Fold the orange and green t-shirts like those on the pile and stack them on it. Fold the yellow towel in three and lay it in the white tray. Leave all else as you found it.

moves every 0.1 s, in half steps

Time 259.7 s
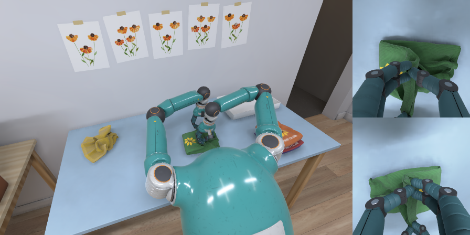C537 R530687439486598511402488484000t500497641i512507644m488507644e605626463 L525687471488599498598513516000t500504641i512493644m488493644e469633430

R533528511499500506500 L533528511499500504500
R533526511499500504500 L533528511501500504500
R533526511499500504500 L533526511501500506500
R534526513499500504500 L533526511499500506500
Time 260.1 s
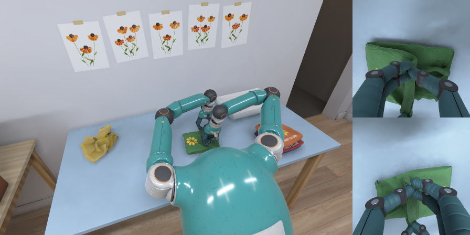C537 R537693441482598510403483485000t500497641i512507644m488507644e617631461 L532693473484599498597517516000t500504641i512493644m488493644e479636431

R534524513499500506500 L533524511499500506500
R529518510 L527518510
R520512508499500504500 L520512508501500504500
R514512507499498504500e529544493 L516512507
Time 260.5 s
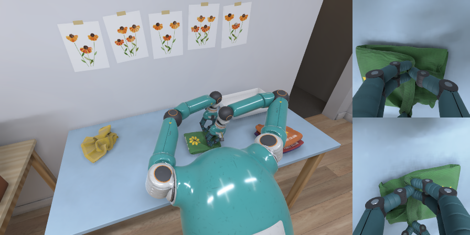C537 R543696443478597509403480484000t500497641i512507644m488507644e627634457 L537696475480598497597520516000t500504641i512493644m488493644e489639431

R516512509 L518512508499500504500
R523514513499502504500e529606491 L523514513499500504500
R526514517499502506500e540624485 L526516517499500504500
R531518520499502506500e543590474 L524516517499500506500
